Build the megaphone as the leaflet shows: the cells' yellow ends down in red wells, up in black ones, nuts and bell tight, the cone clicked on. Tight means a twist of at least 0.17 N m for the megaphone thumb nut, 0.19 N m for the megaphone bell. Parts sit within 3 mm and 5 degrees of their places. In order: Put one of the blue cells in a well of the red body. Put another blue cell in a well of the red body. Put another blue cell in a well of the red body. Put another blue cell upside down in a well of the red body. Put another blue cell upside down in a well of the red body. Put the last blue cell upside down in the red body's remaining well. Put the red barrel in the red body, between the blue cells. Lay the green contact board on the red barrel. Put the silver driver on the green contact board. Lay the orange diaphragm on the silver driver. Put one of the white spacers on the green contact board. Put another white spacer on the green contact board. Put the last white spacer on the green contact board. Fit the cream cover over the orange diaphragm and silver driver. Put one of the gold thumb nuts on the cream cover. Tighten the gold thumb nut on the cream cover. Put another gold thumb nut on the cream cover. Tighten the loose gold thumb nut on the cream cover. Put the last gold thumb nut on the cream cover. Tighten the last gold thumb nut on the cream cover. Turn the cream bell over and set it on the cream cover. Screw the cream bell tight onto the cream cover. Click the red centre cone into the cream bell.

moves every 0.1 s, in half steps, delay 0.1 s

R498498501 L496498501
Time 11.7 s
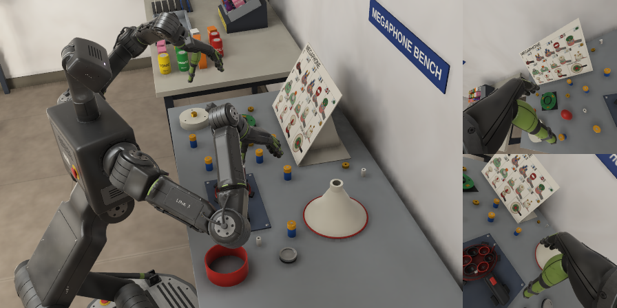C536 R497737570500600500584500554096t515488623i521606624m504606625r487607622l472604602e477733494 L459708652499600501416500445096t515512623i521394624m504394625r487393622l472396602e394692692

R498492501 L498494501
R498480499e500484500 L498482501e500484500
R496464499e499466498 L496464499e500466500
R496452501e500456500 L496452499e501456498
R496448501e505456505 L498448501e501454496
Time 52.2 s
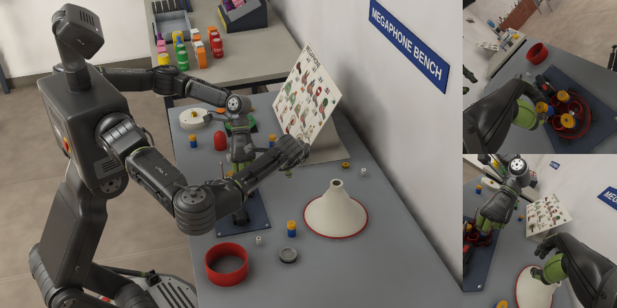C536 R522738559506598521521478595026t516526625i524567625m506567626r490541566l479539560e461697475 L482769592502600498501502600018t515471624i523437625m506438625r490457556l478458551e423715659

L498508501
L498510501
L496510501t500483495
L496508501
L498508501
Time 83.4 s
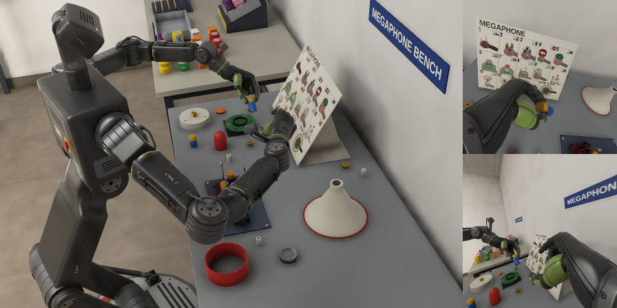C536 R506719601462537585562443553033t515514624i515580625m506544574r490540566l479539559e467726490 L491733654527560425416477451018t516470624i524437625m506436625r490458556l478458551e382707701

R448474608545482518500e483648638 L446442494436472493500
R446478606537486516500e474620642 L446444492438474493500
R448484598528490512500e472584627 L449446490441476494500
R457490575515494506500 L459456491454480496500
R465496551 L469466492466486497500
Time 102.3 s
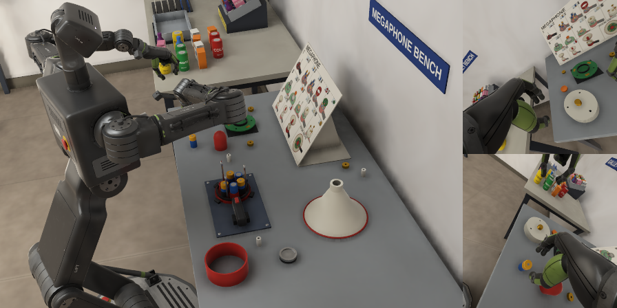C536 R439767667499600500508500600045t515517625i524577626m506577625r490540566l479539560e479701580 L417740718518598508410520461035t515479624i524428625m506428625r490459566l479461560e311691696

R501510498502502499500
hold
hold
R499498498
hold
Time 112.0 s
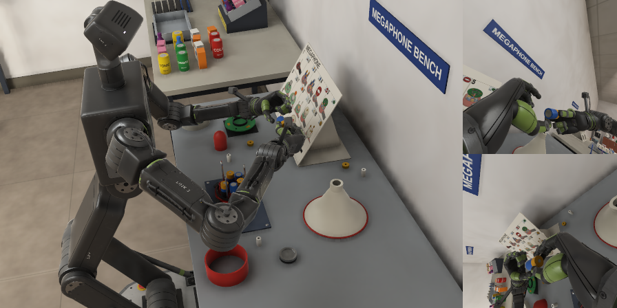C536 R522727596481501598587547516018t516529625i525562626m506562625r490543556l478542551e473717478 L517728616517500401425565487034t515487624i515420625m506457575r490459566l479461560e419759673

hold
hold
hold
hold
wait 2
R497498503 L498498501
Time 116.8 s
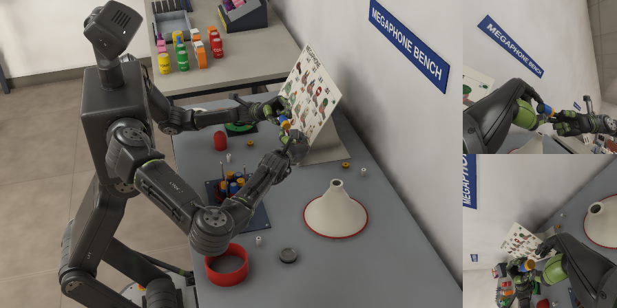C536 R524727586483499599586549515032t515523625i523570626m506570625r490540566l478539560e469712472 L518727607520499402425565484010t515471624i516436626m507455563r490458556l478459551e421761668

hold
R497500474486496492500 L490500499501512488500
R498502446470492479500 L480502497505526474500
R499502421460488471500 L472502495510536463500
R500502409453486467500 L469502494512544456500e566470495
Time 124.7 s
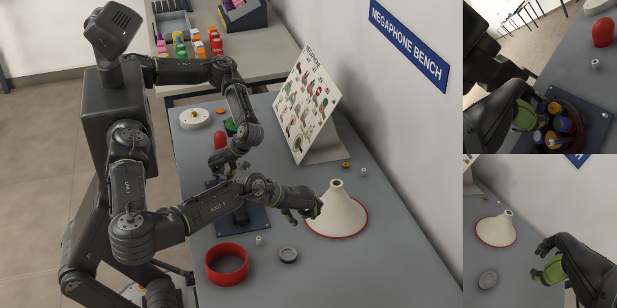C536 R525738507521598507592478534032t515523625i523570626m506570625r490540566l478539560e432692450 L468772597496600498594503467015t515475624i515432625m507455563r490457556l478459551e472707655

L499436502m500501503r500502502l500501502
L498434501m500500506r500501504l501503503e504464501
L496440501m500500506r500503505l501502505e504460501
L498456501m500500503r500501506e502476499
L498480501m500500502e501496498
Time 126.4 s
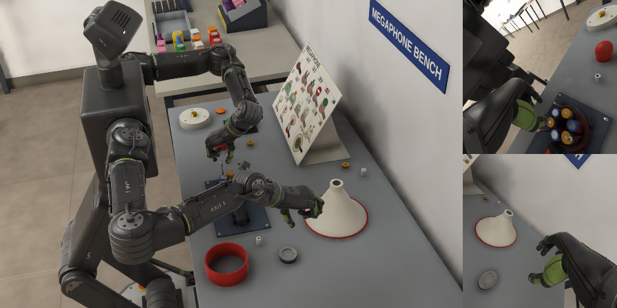C536 R525738507521598507592478534082t514498625i524598623m506591624r490543586l480537570e432691450 L468755597496600498594503467015t515475624i515432625m506456574r490460566l479461560e473698656

Rt499476485i498522488m498530486r499578507l490583506
Rt500491493i499509494r502541493l491562484
Rt501497496m500507495r503515493l499528481
Ri500502498r501507496l501508492
R487502503500492500500t500501500i500499500m500499500r501501500l503500501 L494496515499492502500
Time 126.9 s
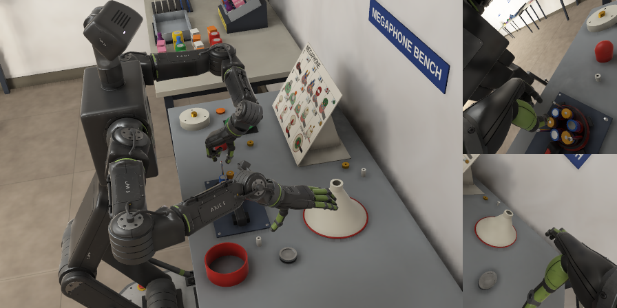C536 R525738507521598507592478534096t515464607i521629608m504630608r487627607l468623586e432691450 L468755597496600498594503467015t515475624i515432625m506456574r490460566l479461560e473698656

R465510505498476501500t500505504i500497503m500498502 L489494539498474501500
R442520507495458505500t500502502i499500500m499500500 L485490564496456501500
R425526509493446504500t500504503i500498502m500499501r500499501 L479486585495442503500e444496622
R416530510491438504500t500501502i500498502m500497503 L476486595495434505500e423494632
R412534509492436506500t500501501i500498502m500499501e471496498 L476486595495430505500e406494626
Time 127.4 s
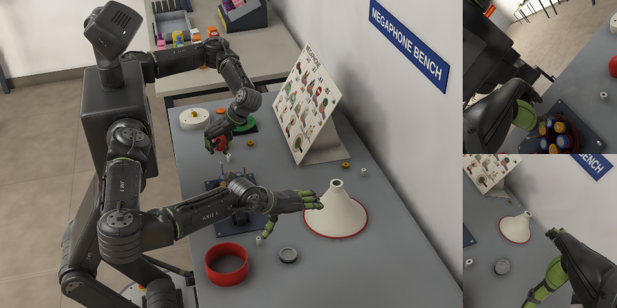C536 R512744508516598508576483563096t515468610i521627609m504629609r487627608l470622587e423687449 L465753612496600494600504502015t515475624i515432625m506456574r490460566l479461560e460697683

R412534509492434506500t500499500i500499501m500498502e480502499 L477486593495432505500e392496616
R415536508492434506500t500502501i500498501m500499500e488504499 L477486593496432505500e378496604
R413538507492434506500t500499500i500499500m500499501 L476486595495432505500e363494593
R412540509492434506500t500499500 L474486595495432505500e355492577
R412544511492436506500i500501500 L474486595495432505500e354494556
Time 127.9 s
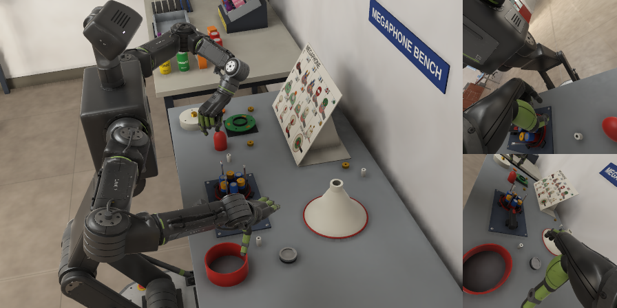C536 R489754510507600506526492596096t515468611i521625611m504626612r487626608l470622587e419688449 L459750637499599487578509562015t515475624i515432625m506456574r490460566l479461560e426696710

R414552510490438508500 L476486595495432505500e355490539
R432558506492450506500 L476488595496432505500
R460558504497470503500 L477488593496432505500
R483542502498488501500 L477486593495434503500
R494518498 L477486593495434503500
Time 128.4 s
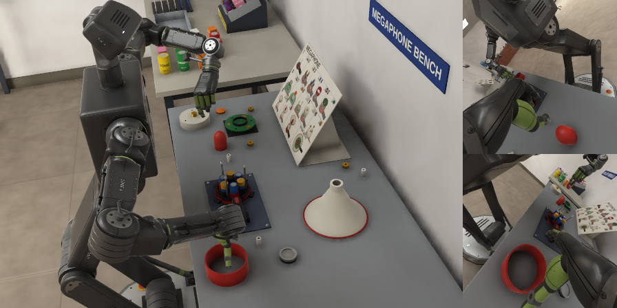C536 R472769512502600501484499599096t515468611i521626611m504626612r487626608l470622587e425690449 L452746662504598483524516596015t515475624i515432625m506456574r490460566l479461560e387693715

R498502499 L477486591496434505500
R500498500500500500500 L477488591496432505500
L477488591495432505500e409498469
L477486591495432505500
L480486590496434505500
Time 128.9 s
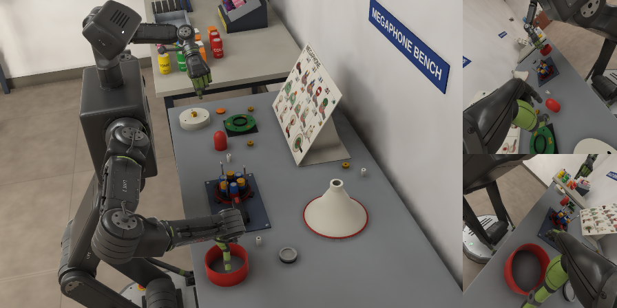C536 R472771512501600500483500599096t515468611i521626611m504626612r487626608l470622587e425690449 L446743687512598483462520590015t515475624i515432625m506456574r490460566l479461560e361691707

L480488590496434505500
L483488578497442503500
L486490558499456502500
L492494537499472502500
hold
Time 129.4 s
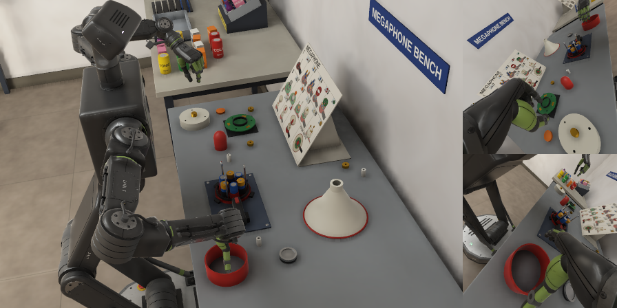C536 R472770512501600500483500599096t515468611i521626611m504626612r487626608l470622587e425690449 L441740707516598487421521558015t515475624i515432625m506456574r490460566l479461560e350689700

L501498502500498500500
hold
hold
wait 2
R505500497 L505500497
hold
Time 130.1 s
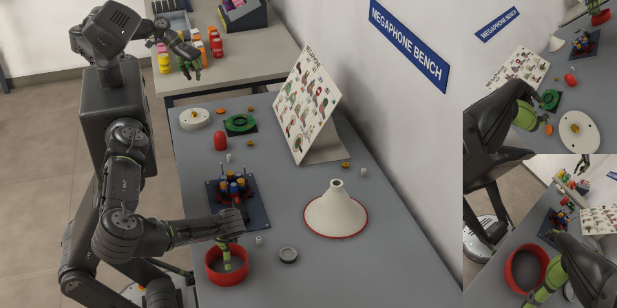C536 R472771512501600500483500599096t515468611i521626611m504626612r487626608l470622587e425690449 L441740708516598487420521556015t515475624i515432625m506456574r490460566l479461560e350689700

hold
hold
R503520497504500501500t500501500i500499501r500499501l500499501
R504538495506500502500t500501501m500499501
R501542496
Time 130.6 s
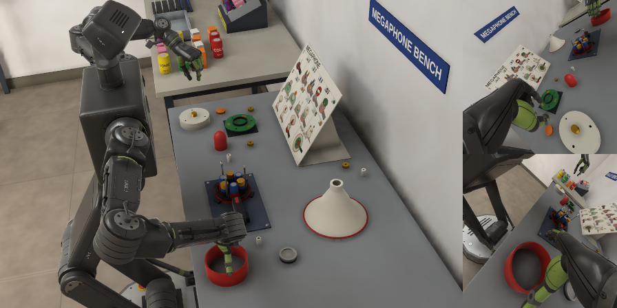C536 R473775511501600503484498599096t515468611i521625612m504626612r487626609l470621588e427691449 L442740708516598487420521556015t515475624i515432625m506456574r490460566l479461560e350689700

R501534498502500501500
R501518498
R500506500
R500500500
hold
Rt500504502i500493505m500495504r500495504l501498502
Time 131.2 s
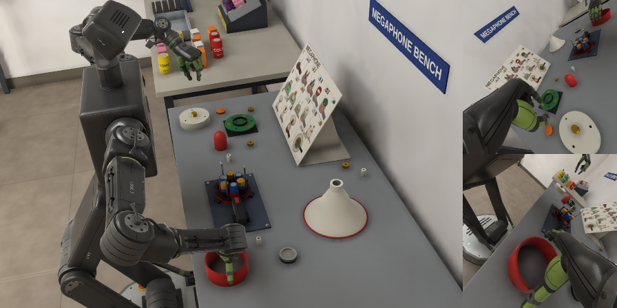C536 R473780511501600503484497599096t515469612i521625612m504625613r488625609l470621588e429692450 L442740708516598487420521556015t515475624i515432625m506456574r490460566l479461560e350689700

Rt500505503
Ri500493504m500494504r500495504l501498502
Ri500494504m500494504r500495504l501498502
Rt500501501m500495504r500495504
Rt500502501i500498502m500495504r500494504l500498503
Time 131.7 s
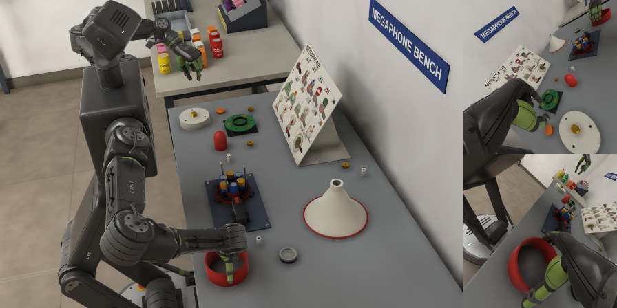C536 R473779511501600503484497599096t515474615i521615619m504617619r488617616l472618591e429692450 L442740708516598487420521556015t515475624i515432625m506456574r490460566l479461560e350689700

Rt500503502i500502499m500495503r500494504l500498503
Rt500504502m500494503r500494503l500497503
Rt500504502m500494503r500494503l500495504
Rt500504502m500495502r500494502l500495504
Rt500502501i500495502m500499500r500497501l500492506
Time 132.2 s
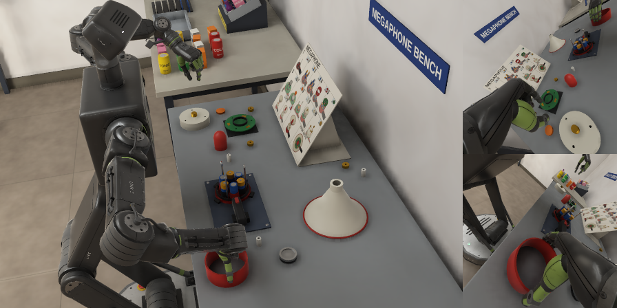C536 R473779511501600503484497599096t515478618i521617618m504611624r488608621l472610598e429692450 L442740708516598487420521556015t515475624i515432625m506456574r490460566l479461560e350689700

Rt500509503i500491503m500497500
Rt500517505i500489504m500494500
Rt500518505i500490504m500492501
Rt499516504i500488504m500490502r500497501
Ri500487505m501489503r500496501
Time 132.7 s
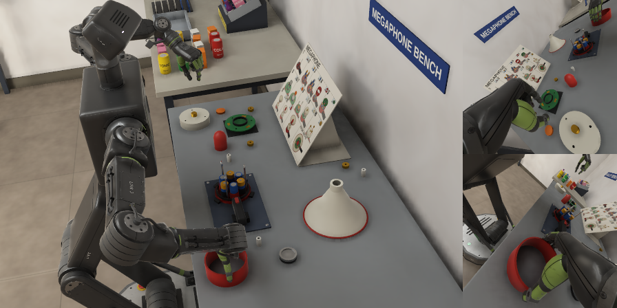C536 R473779511501600503483497599096t516484620i521614619m504612623r487608621l472605602e429692450 L442740708516598487420521556015t515475624i515432625m506456574r490460566l479461560e350689700

Rm501488502
Rt498514503
hold
R500496500
R500474500
R502446501
R502418507t497513503i499486505r501496501
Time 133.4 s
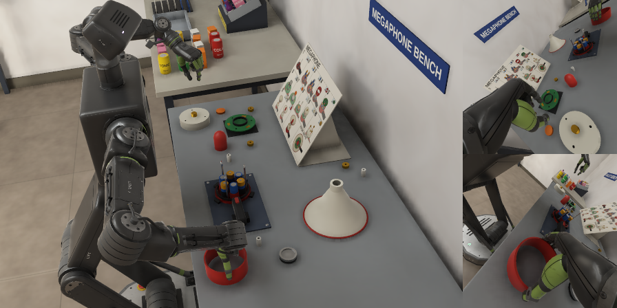C536 R473774511501600503483497599096t516484620i521614620m504612623r487607621l472605602e426690449 L442740708516598487420521556015t515475624i515432625m506456574r490460566l479461560e350689700

R501404519
R502410552
R504424586 L502500501
R506442607
R508456616
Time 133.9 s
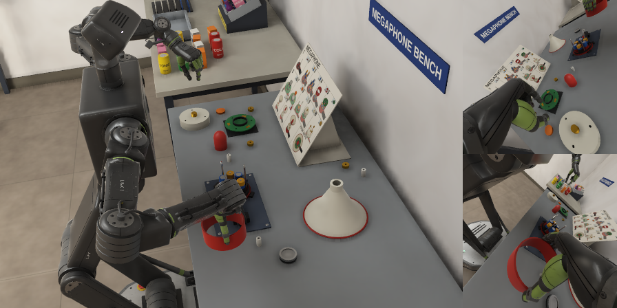C536 R473752528501600503483497599096t516483620i521614620m504612623r488607621l472605602e430691450 L442740708516598487420521556015t515475624i515432625m506456574r490460566l479461560e350689700

R507466618t497513502
R505472619e618532545
R504474623e628524562
R506476624500500500500
R506480624t496511502m501487502r501495501
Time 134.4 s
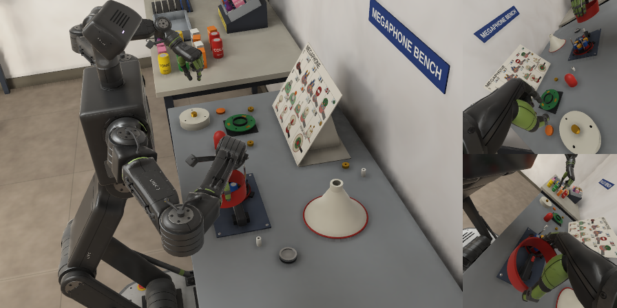C536 R474744562500600503483497598096t516484620i521614620m504612623r488607621l472605602e463699464 L442740708516598487420521556015t515475624i515432625m506456574r490460566l479461560e350690700

R506482624
R504490621
R504502615r501494502
R503532582
R502562544e517532544
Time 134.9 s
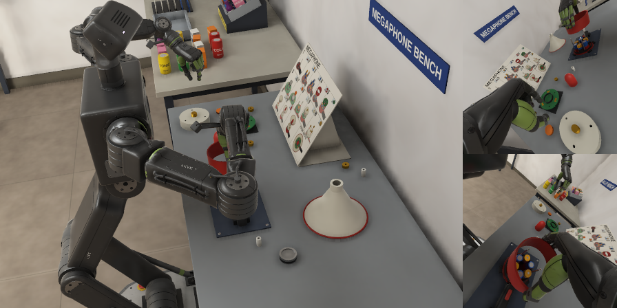C536 R475745593499600503483497598096t515483620i521614620m504612623r488607621l472605602e487704493 L442741709516598487420521556015t515475624i515432625m506456574r490460566l479461560e350690700

R502574515t497510502i499485504r501492502e500536515
R500572500502500501500
R500564494
R499552496
R499530498
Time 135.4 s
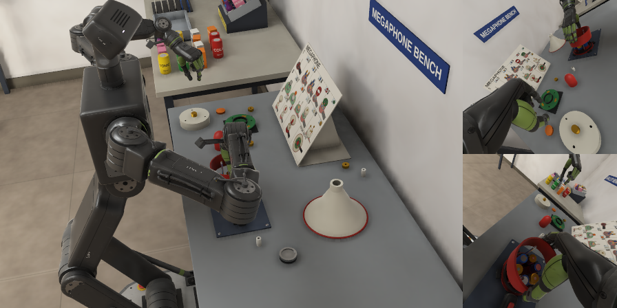C536 R475763595499600503483497598096t515483620i521613620m504611623r488606621l472605602e486713495 L442740708516598487420521556015t515475624i515432625m506456574r490460566l479461560e350689700

hold
hold
hold
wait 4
R499496496
hold
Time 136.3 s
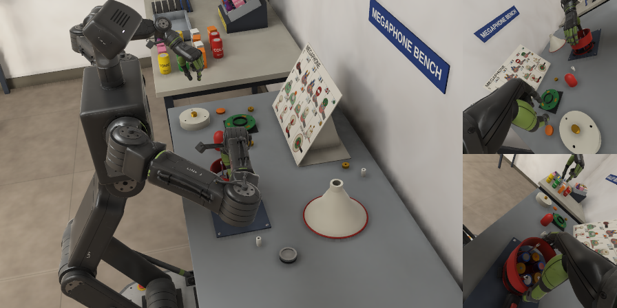C536 R475764595499600503483496598096t515483620i521613620m504611623r488606621l472605602e485714495 L442740709516598487420521556015t515475624i515432625m506456574r490460566l479461560e350689700

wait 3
Rt498511502i498486504m500487502
hold
hold
R505502497
R509506496
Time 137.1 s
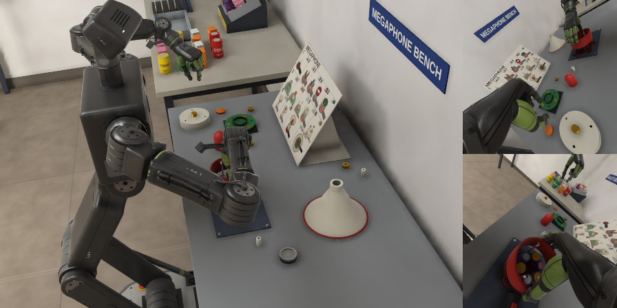C536 R475764595499600503483496598096t516483620i520613620m504611623r488606622l472605602e485714494 L442740709516598487420521556015t515475624i515432625m506456574r490460566l479461560e350689700

R507504496
hold
hold
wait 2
R499502498t496511502i499486505r502493502
R499506496498500499500
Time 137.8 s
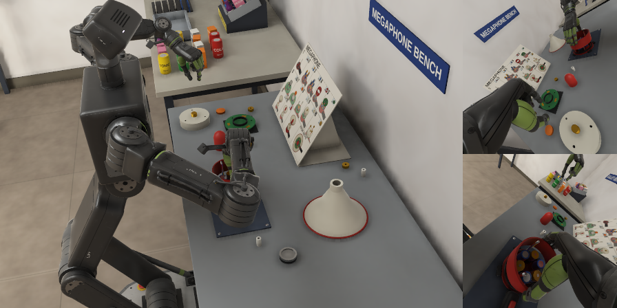C536 R477765594499600503483496598096t516483620i520613620m504611623r488606622l472605602e485714494 L442740709516598487420521556015t515475624i515432625m506456574r490460566l479461560e350689700

R501508496499500498500
R501508498
R499510498
R499510498
R499508498
